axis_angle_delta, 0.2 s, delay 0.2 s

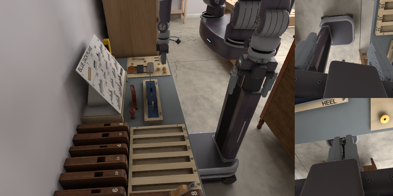R 344 -134 150, 0 4 -100, -1 -100 -4, 9. L 131 444 322, 0 -1 -100, 96 -28 0, 94. Base. Camera 479 946 716, -1 -79 -62, -100 5 -5

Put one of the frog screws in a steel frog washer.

right position: 4.5 8.7 -0.9; rotation: 1.00 -0.02 0.00 3.6; gripper: 0.0
left position: 0.0 0.0 0.0; rotation: -0.82 -0.57 -0.01 0.1
base: 0.0 0.0 0.0
